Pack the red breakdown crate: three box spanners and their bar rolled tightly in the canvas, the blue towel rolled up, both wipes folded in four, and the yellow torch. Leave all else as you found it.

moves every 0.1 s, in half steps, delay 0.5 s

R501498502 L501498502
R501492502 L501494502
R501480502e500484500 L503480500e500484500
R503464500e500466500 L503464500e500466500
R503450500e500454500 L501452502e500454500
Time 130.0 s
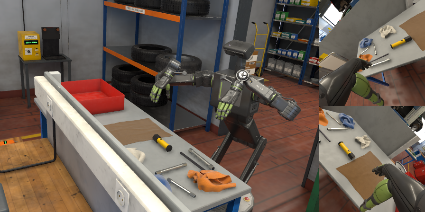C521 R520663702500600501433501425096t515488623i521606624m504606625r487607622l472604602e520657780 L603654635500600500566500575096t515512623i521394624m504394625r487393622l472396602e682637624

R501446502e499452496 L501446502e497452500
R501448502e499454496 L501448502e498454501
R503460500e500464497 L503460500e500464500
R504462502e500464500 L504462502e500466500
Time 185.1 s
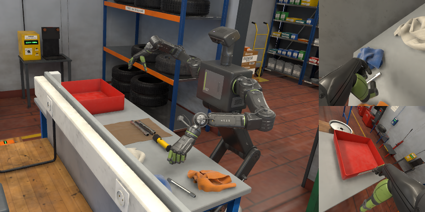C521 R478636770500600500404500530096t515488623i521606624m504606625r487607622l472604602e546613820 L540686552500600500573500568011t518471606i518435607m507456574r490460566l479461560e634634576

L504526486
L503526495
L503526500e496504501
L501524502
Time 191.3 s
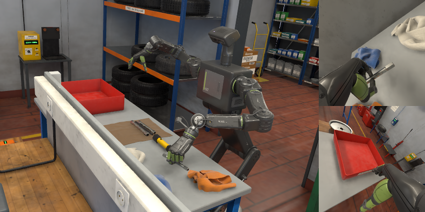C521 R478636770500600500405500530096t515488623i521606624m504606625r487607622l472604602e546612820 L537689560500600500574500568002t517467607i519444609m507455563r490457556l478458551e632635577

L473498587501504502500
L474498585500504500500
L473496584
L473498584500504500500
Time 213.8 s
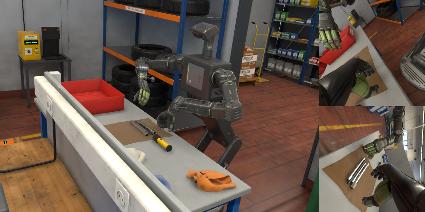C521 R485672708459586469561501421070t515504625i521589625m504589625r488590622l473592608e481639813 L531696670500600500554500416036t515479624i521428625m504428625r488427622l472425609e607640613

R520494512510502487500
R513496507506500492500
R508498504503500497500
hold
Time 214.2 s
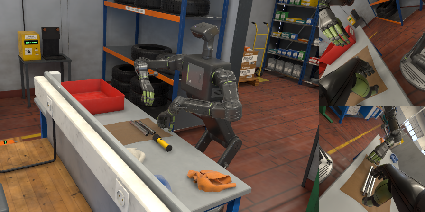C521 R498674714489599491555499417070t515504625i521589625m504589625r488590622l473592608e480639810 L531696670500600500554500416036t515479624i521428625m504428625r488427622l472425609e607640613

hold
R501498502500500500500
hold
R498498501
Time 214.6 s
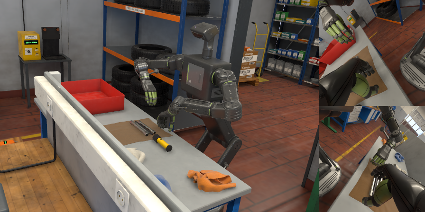C521 R502674717499600499554500416070t515504625i521589625m504589625r488590622l473592608e480639809 L531696670500600500554500416036t515479624i521428625m504428625r488427622l472425609e607640613

R498498504
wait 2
R503500500i500499500m500499500r500499500l500499500
R503512500t500502500i500498500r500498500l500498501
R503526500t500509500i500495500m500497500r500496500l500496501 L501500502
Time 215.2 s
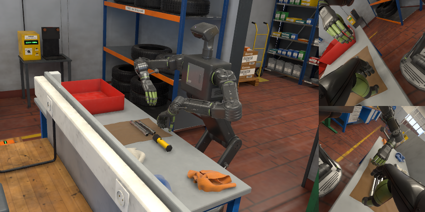C521 R503674717500600500554500416070t515504625i521589625m504589625r488590622l473592608e480639809 L531696670500600500554500416036t515479624i521428625m504428625r488427622l472425609e607640613

R504530499t500503500i500496500m500496500
R504530499t500503500i500495500m500495500r500495500l500495500 L501500502
R504530499t500502500m500495500r500496500
R503530500t500506500i500497500m500499500r500495500l500496500 L501500502
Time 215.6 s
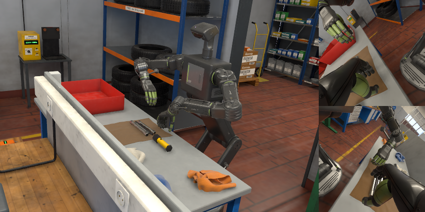C521 R503674718500600500554500416069t515504625i521589625m504589625r488589622l473591609e480639809 L531696670500600500554500416036t515479624i521428625m504428625r488427622l472425609e607640613

R503530500t500502500i500496500m500496500r500496500l500497500
R503530500t500503500i500495500m500495500r500495500l500495500 L503500500
R504530499t500503500i500495500r500496500l500496500 L503500500
R504530499i500495500m500495500r500495500l500496500 L501500502
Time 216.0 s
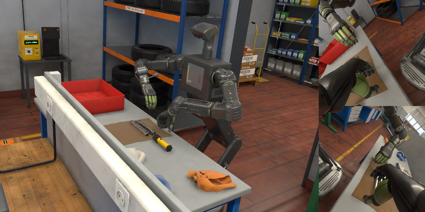C521 R503681717500600500554500416060t515509625i521583625m504584625r488584622l473585609e481641809 L531697670500600500554500416036t515479624i521428625m504428625r488427622l472425609e607640613

R504528499t500504500i500495500m500495500r500496500l500496500 L501502502
R503528500t500504500m500495500r500496500l500496500
R503526500t500505500m500496500 L500504500
R504522502t500502500m500499500 L500506500
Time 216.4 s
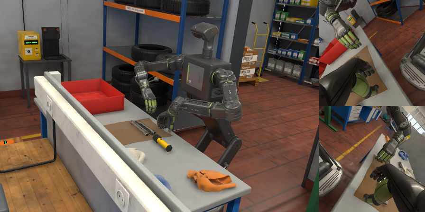C521 R503688717500600500554500416051t515513625i521579625m504580625r488579622l473580609e482644810 L531697670500600500554500416036t515479624i521428625m504428625r488427622l472425609e607640613

R503518500t500509498i500494499m500497499 L503508500
R501516502t500504499i500498500m500499500 L503508500
R501514502t500501500i501500500 L501510502
R501514502 L501510502
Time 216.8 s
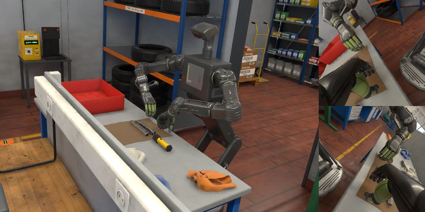C521 R504695717500600500554500416041t515518625i521573625m504574625r488574622l473576609e483647810 L531698670500600501554500416036t515479624i521428625m504428625r488427622l472425609e607640613

R502514499i500502500m500501500 L501510502
R503512500 L501510502
R501506502
hold
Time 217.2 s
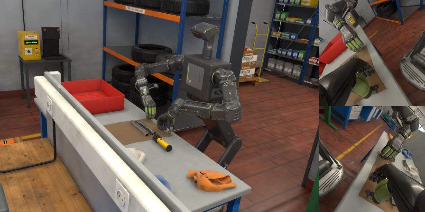C521 R504700717500600500554500416031t515524624i521570625m504571625r488573622l473575609e483649810 L531700670500600500554500416036t515479624i521428625m504428625r488427622l472425609e607641614

hold
hold
R503502500498500501500 L501500502
R503506500 L501504502500500497500
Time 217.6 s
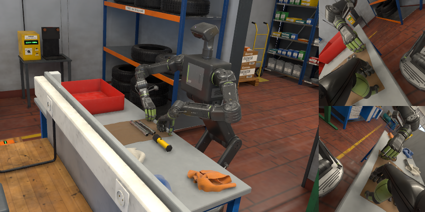C521 R504703717500600500554500416036t515522625i521572625m504572625r488573622l473575609e484651809 L531703670500600501554500416036t515479624i521428625m504428625r488427622l472425609e607642614

R503506503500500503500
R501502502
hold
hold
Rt500501500i500501500r500497500l500497500 L501500502r500503500l500503500
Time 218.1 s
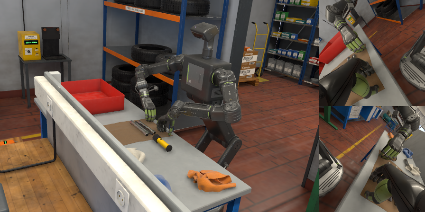C521 R504703717500600499554500416036t515522625i521572625m504573625r488573622l473575609e484651810 L531703670500600501554500416036t515479624i521428625m504428625r488427622l472425609e607642614

R503502500t500507499i500498500m500499500r500494500l500494500 L500500503t500494500i500503500m500501500r500506500l500506500
R503502497t501514497i500494499m500497499l500495500 Lt501486497i500507498m500503499
R505502496t502521494i500490498m500495498 L499500506t502479495i500511498m500506499r500504500l500504500
Rt502519495i500490498m500494499r500498500l500498500 Lt502482495i500511498m500506499r500503500l500503500
R503500500i500491498m500495499r500498500l500498500 L499498506m500505499r500503500l500503500
R504500499i500493499m500496500r500497500l500497500 Lt500494499i500505499m500505500r500504500l500504500
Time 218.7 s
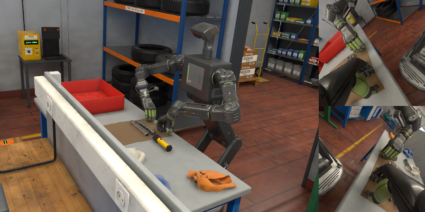C521 R504703717498600500554500416036t515522624i521572625m504573625r488573622l473575609e484651810 L531703670501600501554500416036t515479624i521428625m504428625r488427622l472425609e606643614

R504498499t499500501i500496500m500497500r500496500l500496500 L499498506t498513505i500495502m500501501r500501500l500501500
R503498497t498484506i500502502m500499502r500499500l500499500 L498498504t498510504i500496501m500498501r500503500l500503500
Rt498490504i500504501m500502501r500498500l500497500 L498498504t498511504i500496502m500501501r500501500l500501500
R503500497t499489504i500502502m500499502l500499500 L498498504t500500501m500500501r500504500l500504500
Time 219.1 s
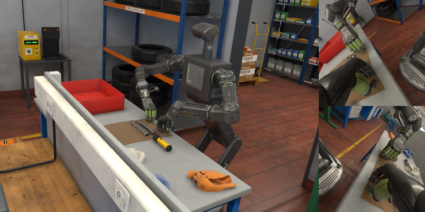C521 R505704716499600499554500416011t517540620i521566624m504568624r488567622l472570609e484652809 L531703671501600501554500416010t517460620i521438623m504433624r488433622l472431609e605643614

R503500497t500501500i500501500m499500500r500496500l500496500 Lt501491498i500503500m500503500
R503500497t501508498i500497500m500498500 L500500503t502482494i500508498m500504499r500503500l500503500
R503500497t502517494i500493498m500496498r500496500l500496500 L499500506t502482493i500509497m500505498r500503500l501502500
R505500496t502517494i500492498 L498498507i500507498m500505499l501502500
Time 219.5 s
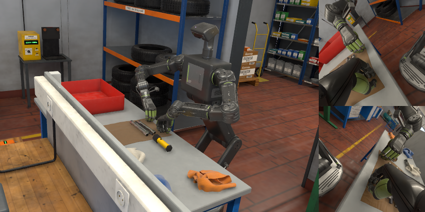C521 R505704715499600500554500416005t516542621i521561624m504564624r488564622l472566609e484652808 L530703672501600501554500416013t516465623i521439624m504436624r488436622l472434609e605643614

R506500495m500496499e497496493 L498498510t501493498i500505498m500503499r500502500l500502500
R505498496i500495498l500499500 Lt499510505i500499502m500501502r500505500l500506500
Rt499491505i500501502m500499502r500495500l500495500 Lt499509505i500500502m500501502r500505500
Rt499492505i500500502m500499502l500494500 Lt499506504i500501501m500502502r500505500l500506500
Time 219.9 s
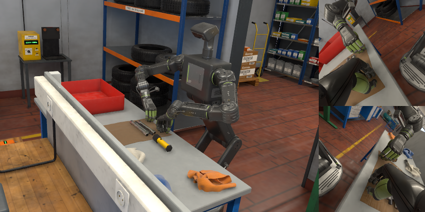C521 R505704714498600500554500416010t516537623i520561624m504563625r488561622l472563609e484652807 L530703672501600501554500416005t516459622i521441624m504438625r488440622l472438609e604643614

Rt499494504m500498502r500495500l501494500 Lt499500502i500503501m500504501r500505500l500506500
Rt499501501i500497500m500496500r500495500l501494500 Lt500497500i500504500m500505500r500505500l500506500
Rt499503500i500496500m500495500r500495500l500494500 Lt500495500i500504500m500505500r500505500
R501502502t500504500i500496500m500495500r500495500 Lt500494500i500505500m500506500
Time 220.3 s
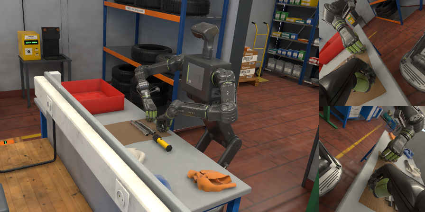C521 R506704713498600500554501416000t516548620i521557624m504558623r488558622l472560609e483652806 L529703673501600501554500416000t516454620i521443624m504443624r488443622l472441609e603643615

Rt500504500i500496500m500495500r500496500 Li500505500m500506500
Ri500495500m500495500 Lt500494499i500506498
Ri500494499m500494500 Lt501489497i499507498m500505498
R501502502500500500500t500504499m500497499 Lt502480493i498510496m501506497
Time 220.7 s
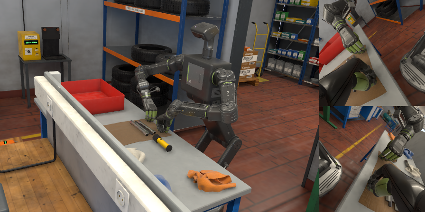C521 R506704713498600499554500416000t515542624i521556625m504556626r488553622l472554610e483652806 L529703674501600501554500416000t515459625i521446626m504446626r487450622l472449610e603643615

Rt501511496i500493497m500497498 Lt504472489i498513494m501508496
Rt502520493i499489496m500495497 Li498515494
Rt503525490i499486494m501494496
hold
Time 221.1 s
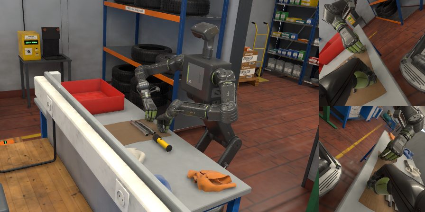C521 R506703713498600499554500416000t515543625i521553626m504551626r488547622l472549609e483652806 L529703674501600501554500416000t514458626i522449626m504450626r487453622l472451610e603643615

Rt503523490i498485494m501492496
R507502505 L505500503
R510502510 L509500505
R510502510i494490495 L512500506
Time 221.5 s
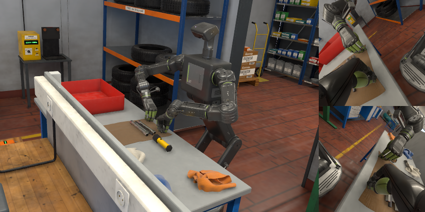C521 R506703713498600499554500416000t514545625i521552626m504549626r488547622l472549609e483652806 L529703673501600501554500416000t514455625i520449626m504452626r487453622l472451610e603643615

R512502511 L513500507
R512500511t503519492i495490496 L513500507
R512502508i499488495 L512500506
R512502508m502491496 L511500507
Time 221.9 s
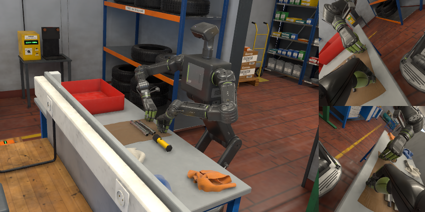C521 R506704713498600499554500416000t515549624i525548625m504549625r488547622l472549609e483652806 L529703674501600501554500416000t513455625i517448626m504453626r487453622l472451610e603643615

R512502508 L511500507
R510502510i495490496 L512500506
R512502511 L512500506
hold
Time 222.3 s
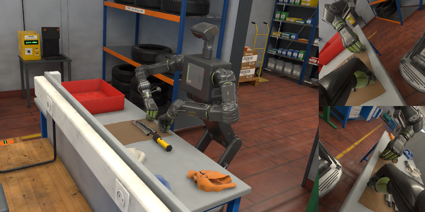C521 R508704715498600499554500416000t512551623i520548625m503550626r488547622l472549609e484652808 L531703675501600501554500416000t513456625i517448626m504452626r487453622l472451610e604643615

hold
Ri496489495
R501498502500500500500 L501498502
hold
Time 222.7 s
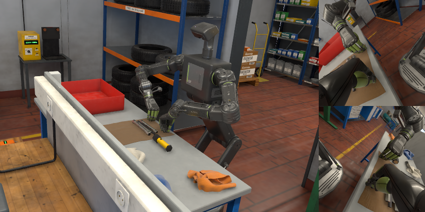C521 R510704716498600499554500416000t515552623i526547625m504549626r488547622l472549609e484652809 L533703676501600501554500416000t513455625i517448626m504452626r487453622l472451610e606643614

hold
hold
hold
hold
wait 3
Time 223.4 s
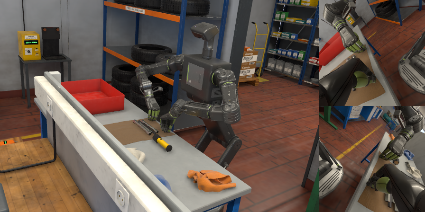C521 R511703716498600499554500416000t514552623i523548625m504549626r488547622l472549609e484652809 L534703676501600501554500416000t513455625i517448626m504452626r487453622l472451610e606643614

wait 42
R500500500 L500498500
R499500498 L499498498 B498500500
R493498495 L493498495 B496500500
R488498494 L489498493 B493500500
R487500493 L485500491 B490500501
R484500490 L482498491 B488500501
R481498490 L481498490 B487500501
R477498488 L477500488 B486500500
R479500486 L476500486 B486500500
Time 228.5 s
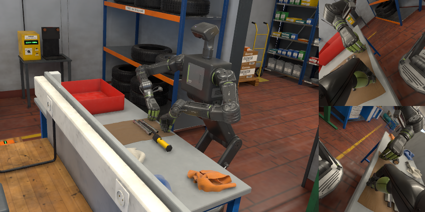C521 R511703716498600499554500416000t514552623i523548625m504549626r488547622l472549609e485652809 L534703676502600501554500416000t513455625i517448626m504452626r487453622l472451610e606643615

R476500486 L476498486 B486500500
R477498488 L477498488 B486500501
R479498486 L477500488 B486500501
R481500490 L480500488 B487500501
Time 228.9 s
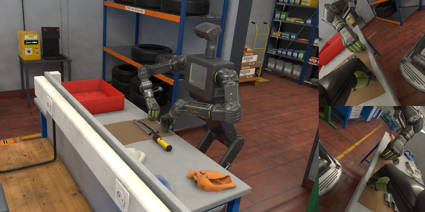C521 R511703716498600499554500416000t514552623i523548625m504549626r488547622l472549609e488652810 L534703676501600501554500416000t513455625i517448626m504453626r487453622l472451610e608644618

R485500491 L485498491 B490500500
R489500493 L488498494 B492500500
R492500496 L489500493 B494500500
R496498498
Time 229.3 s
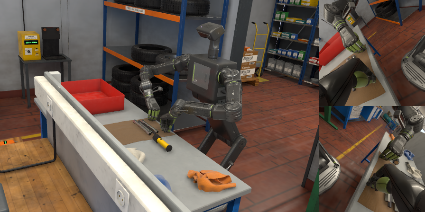C521 R511703716498600499554500416000t514552623i523548625m504549626r488547622l472549609e492652810 L534703676502600501554500416000t513456625i517448626m504453626r487453622l472451610e610644622

hold
hold
hold
hold
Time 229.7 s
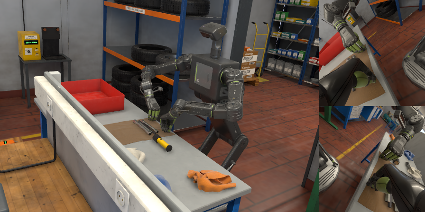C521 R511704717498600499554500416000t514552623i523548625m504549626r488547622l472549609e496652810 L534703677501600501554500416000t513456625i517448626m504453626r487453622l472451610e612645625

hold
hold
hold
hold
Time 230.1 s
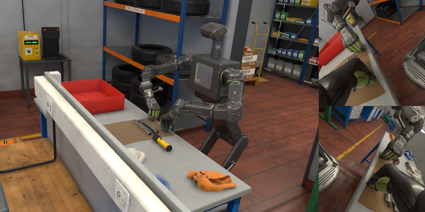C521 R511703717498600499554500416000t514552623i523548625m504549626r488547622l472549609e496652810 L534703676501600501554500416000t513456625i517448626m504453626r487453622l472451610e612645625

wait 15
R501496502 L501496502
R501488502t503514494i497490496m501493497r500501500l500501500 L501490502t504478491i503515494m500505497r500499500l500499500
R500480500t502503498i498496498m501498498r499503500l500503500 L500482500t503489496i503509497m500500499r500497500l500497500
R502478499500502500500t502488501i499506500m500507501r499512500l500511500 L500480500501498502500t501509500i502496499m500491499r500491500l500489500
R502480499497506500500t502490501i499503500m500503499r500505500l500505500 L501482502501494502500t501505499i499499499m500494500r500494500l500495500
R501484502497512500500t502485501i500511501m500512500r500514501l500510500 L501486502501488502500t500513499i500490499m500489500r500486501l500490500
R501488502496518498500t501485503i501509502m500506501r500503500l501503500 L500488503503482503500t501505500i500496500m500495501r500495500l500496500
R503492500493522498500t501477503i502515503m499510501r500507499l500508500 L501492504504478505500t500511500i500489500m500489500r500492499l500492500
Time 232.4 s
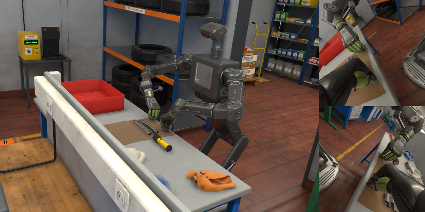C521 R511702717498600499554500416000t514552623i522549625m504550626r488547622l472549609e496652810 L534702676502600501555500416000t514454625i521448626m504453626r487453622l472451609e612644625

R501496502493526498500t502486502i501510501m500504500r500502499l500504500 L503496503505474506500t500506500i500495500m500494500r500496499l500494500
R501498502493530498500t500487500i500512500m500510500r500509500l501508500 L503498503505470506500t500509500i500491500m500491500r500491500l501492500
R501500502492532496500t500496500i499505500m501505500r500504500l500505500 L501500504505468506500t500505500i500496500m500496500r500495500l500494500
R501500502490534498500t500492500i499509500m500509500r500509500l500509500 L502500506505466506500t500507500i500493500m500493500r500493500l500492500
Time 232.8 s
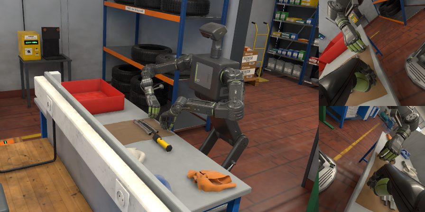C521 R511698716499600497548498413000t512550620i521549624m503554624r487559622l472559609e496650811 L534698676500600502560501420005t515463624i521443625m504443625r487442622l472442610e613643625

R503500500490534498500i499504500m500505500r500505500l500506500 L504500505505468506500
R504498502492532496500t501493501i499506499m500507500r500508500l500508500 L503498503503468507500t500506500i500494500m500494500r500493500l500493500
R504498502492532496500 L501500504505468506500t500505500i500495500m500495500l500495500
R501498502492532499500t501494501i500506500m500506500r500506500l500506500 L502500506505468506500t500506500i500495500m500495500r500494500l500494500
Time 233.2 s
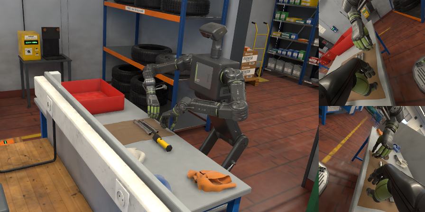C521 R511698716500600492529493405021t514529623i523565626m503565626r487565622l473566610e498651816 L534698677495600505575507434023t515472624i521434625m504434625r487434621l472433610e618643624

R501500502493532498500i500505500 L502500506505466506500t500505500i500495500m500495500r500495500l500495500
R501500502492532496500t500495500i500506500m500506500r500505500l500505500 L501498504505466506500t500506500i500495500m500495500r500495500l500495500
R503500500490534498500t500496500 L501498504505468506500t500505500i500495500m500495500r500495500l500496500
R503500500490534498500t500494500i500505500m500505500r500505500l500505500 L502500506505468506500t500505500i500495500m500495500r500495500l501496499e506526511
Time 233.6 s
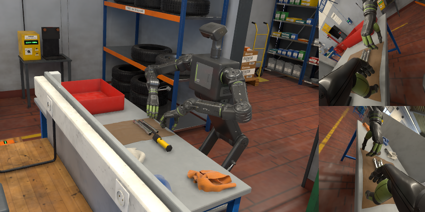C521 R511698716499599486505486401035t514522624i521572626m504572626r487573622l472575610e501654821 L534698678489599506588513455035t515478624i521428625m504428625r487427621l472425610e623645624

R503498500492532496500i500504500m500504500r500504500l500504500e517528496 L502500506505468506500t500505500i500495500m500496500r500495500l501496499
R503498500492532496500t500494500i500505500m500505500r500506500l500505500 L501500504503468507500t500505500i500495500m500496500r500496500l501497500
R503500500493532498500i500504500m500504500l500504500 L501500504503468507500t501505500i500496500m500496500r500496500l500496500
R503500500493532498500t500495500i500505500m500505500r500505500l501504499 L502500506505468506500t501505500i500496500m500495500r500496500l500495500
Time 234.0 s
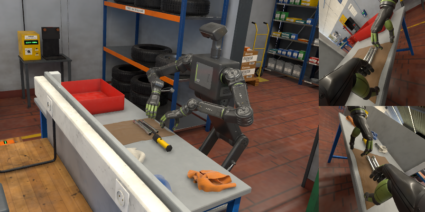C521 R511698716497598481480480404047t515516625i521578625m504578626r487578622l472580610e504659823 L534698679483598507596518479048t515484624i521422625m504421625r487421621l472419610e627651626

R503498500492532499500t500495500i500505500m500505500r500505500l500504499 L502498506505468506500t500505500i500496500m500495500r500495500l500495499
R504500502490534498500t500495500i500505500m500505500r500505500l500504499 L501498504505466506500t500505500i500495500m500495500r500495500l500496499
R501500502492532496500t500494500i500505500m501505500r500505500l499506498 L501500507505468506500t500504500i500495500m500496500r500496500l500497499
R503500500493530498500t501495500i500505500m501505500r500505500l500505498 L502500506505470506500t500505500i500495500m500495500r500495500l499495498
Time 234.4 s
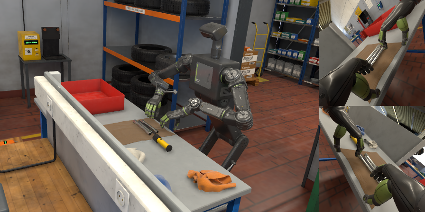C521 R511698716495597476459476412057t515511625i521583625m504583626r487583622l472586610e509666823 L533699680477597506597523500058t514489624i521416625m504417625r487416621l473414609e628657629

R503502500493528498500t501495500i500505500m500505500r500505500l500505498e522530477 L501502504504472505500t500505500i500496500m500495500r500495500l500495498
R503506500493524498500 L501506504504476505500i500497500
R503510500496520498500t500498500 L501508504501480504500l500497499
R503512500497514500500 L500510503500486503500
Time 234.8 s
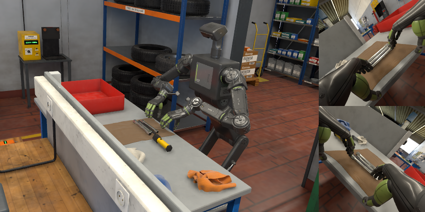C521 R511699715490595472438472426068t514505625i521589625m503589626r487589622l472590609e515674821 L533699680471596503593528525069t515495624i521411625m504411625r487410621l473410609e628666634

R502516499498508501500 L500516503501492502500
R500518500 L500520500e503502503
R500520500 L501520502
R500522500 L500518500
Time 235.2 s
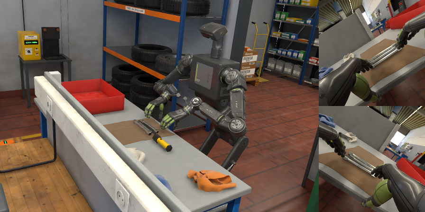C521 R511700715485594469423470444081t515499625i521595626m504595626r487595622l472596607e520681817 L533700681466594500583530547081t515501624i521406625m504405625r487405621l473404607e625674640

R500520500 L500518500
R500510500 L500510500
hold
hold
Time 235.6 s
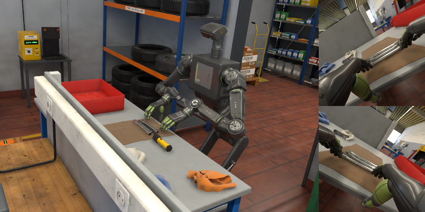C521 R511704715483594469420469449081t515499625i521595626m504595626r487596622l472596607e523684815 L533704681465594498580531551082t515502624i521405625m504405625r487404621l472404606e625677643

R505500503 L505502503
R511500507 L511500507m501500500
R512498508 L513500507
R512498508 L515500509
